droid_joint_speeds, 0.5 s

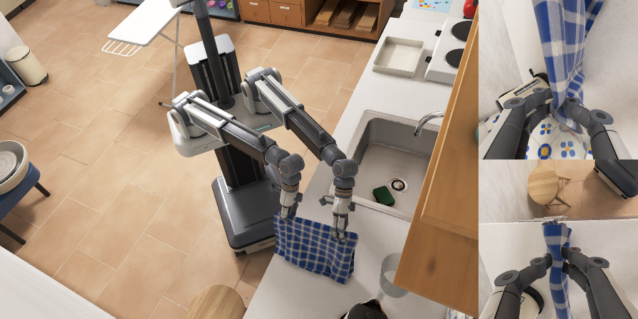R joints -26 101 218 -17 -94 -111, 672 52 1085, 23 -21 -95, -67 68 -31, 0, tips 0 -14 144, 12 3 145, -12 4 146. L joints 10 96 204 28 -63 -62, 809 194 1084, 60 -32 -73, -46 61 -64, 0, tips 0 6 145, 12 -7 145, -12 -6 147. Torso joints 689. Camera 1329 -107 2336, -62 4 -78, 28 94 -17

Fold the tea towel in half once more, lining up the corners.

[-0.10, -0.07, -0.026, -0.03, 0.04, 0.12, 1.00, 0.000, 0.000, 0.000, 0.000, 0.000, 0.000, 0.000, 0.000, 0.000, 0.09, -0.07, -0.036, 0.07, 0.02, -0.13, 1.00, 0.000, 0.000, 0.000, 0.000, 0.000, 0.000, 0.000, 0.000, 0.000, 0.000]
